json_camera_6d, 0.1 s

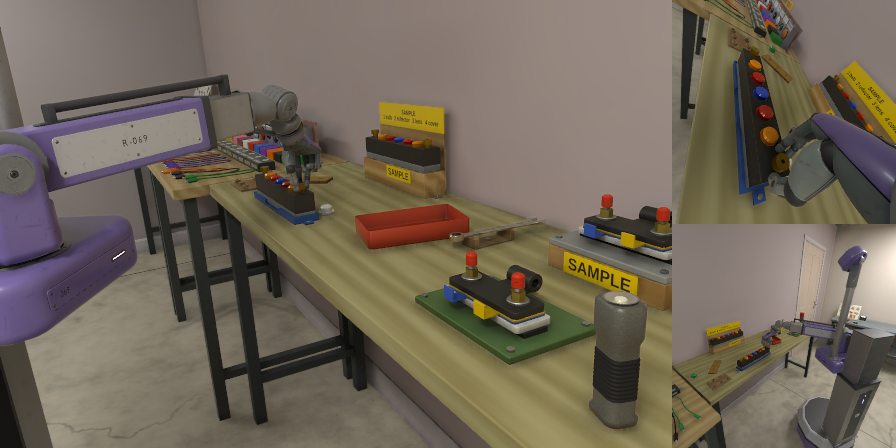R -87 -93 1354, 8 96 27, 29 -29 91, 29, tips 15 26 122, 24 70 123, 6 70 123, -8 31 77, -18 32 69. Base. Camera 387, -8 -95 -29
{"arm": {"position": [-0.087, -0.093, 1.354], "rotation": [-0.952, -0.003, 0.305, 0.293, -0.287, 0.912], "gripper": 0.029, "thumb": [0.015, 0.026, 0.122], "index": [0.024, 0.070, 0.123], "middle": [0.006, 0.070, 0.123], "ring": [-0.008, 0.031, 0.077], "little": [-0.018, 0.032, 0.069]}, "base": [0.000, 0.000, 0.000]}

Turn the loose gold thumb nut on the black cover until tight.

{"arm": {"position": [-0.085, -0.095, 1.354], "rotation": [-0.995, 0.097, -0.039, -0.065, -0.285, 0.956], "gripper": 0.019, "thumb": [0.015, 0.030, 0.122], "index": [0.024, 0.063, 0.123], "middle": [0.006, 0.064, 0.123], "ring": [-0.008, 0.031, 0.077], "little": [-0.018, 0.032, 0.070]}, "base": [0.000, 0.000, 0.000]}
